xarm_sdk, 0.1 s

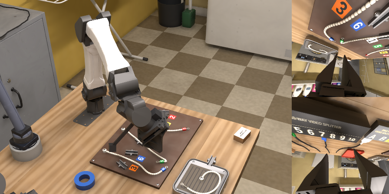R 315 -314 110, 57 13 -81, -43 89 -16, 75. L 414 165 73, 56 38 -74, -56 83 0, 20. Camera 870 -605 899, -44 69 -58, 85 52 -3
right.set_servo_cartesian([314.9, -313.6, 110.4, -168.9, 34.6, -147.8])
right.set_gripper_position(850)
left.set_servo_cartesian([414.3, 165.4, 73.4, 179.9, 42.3, -146.1])
left.set_gripper_position(223)

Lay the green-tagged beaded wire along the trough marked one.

left.set_servo_cartesian([403.1, 168.3, 108.6, 180.7, 43.1, -145.5])
